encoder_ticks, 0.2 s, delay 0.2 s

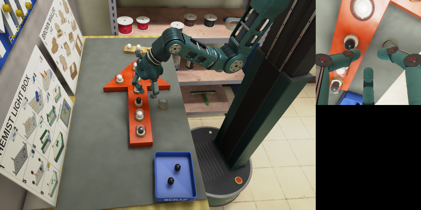R joints 4 8 113 -10 -83 -166, 471 -43 112, 0 0 -100, -94 33 0, 33, tips 0 -24 152, 22 13 152, -22 13 152. Torso joints 816. Base. Camera 679 545 751, -26 -60 -76, -94 33 6
2088,2142,3333,1932,1107,155,33,0,-24,152,22,13,152,-22,13,152,816,0,0,2048

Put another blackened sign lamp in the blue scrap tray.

2092,2207,3230,1932,1147,159,23,0,-21,152,19,10,151,-17,10,151,816,0,0,2048
